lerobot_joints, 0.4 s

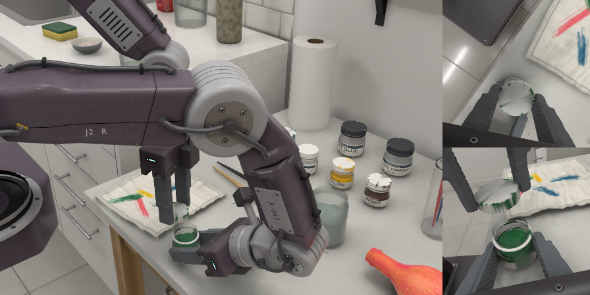R joints 29 85 76 46 73 -165, 377 -158 20, -14 85 -50, 99 16 0, 48. L joints -46 54 84 0 41 160, 369 -134 96, 1 0 -100, 92 40 0, 46. Torso joints 667. Camera -14 -720 624, 55 66 -50, 77 -64 0
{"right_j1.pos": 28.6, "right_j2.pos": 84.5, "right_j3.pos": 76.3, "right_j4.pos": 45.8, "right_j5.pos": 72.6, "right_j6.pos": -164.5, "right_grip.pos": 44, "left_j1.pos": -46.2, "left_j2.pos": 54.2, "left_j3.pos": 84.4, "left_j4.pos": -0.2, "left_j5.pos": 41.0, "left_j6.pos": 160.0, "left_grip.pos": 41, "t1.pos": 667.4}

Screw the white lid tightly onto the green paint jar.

{"right_j1.pos": 28.6, "right_j2.pos": 84.6, "right_j3.pos": 76.3, "right_j4.pos": 45.7, "right_j5.pos": 72.6, "right_j6.pos": -164.5, "right_grip.pos": 35, "left_j1.pos": -46.7, "left_j2.pos": 56.7, "left_j3.pos": 80.6, "left_j4.pos": -0.2, "left_j5.pos": 42.3, "left_j6.pos": 160.4, "left_grip.pos": 32, "t1.pos": 667.4}
